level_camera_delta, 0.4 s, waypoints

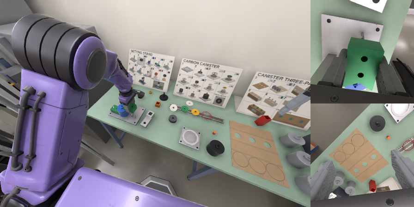R 393 230 133, 0 100 0, -58 0 81, 94. L -158 514 414, -1 100 0, -39 0 -92, 48. Base. Camera 647, 0 76 65, 100 0 0

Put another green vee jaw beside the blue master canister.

R499500500 L511523498500499499490
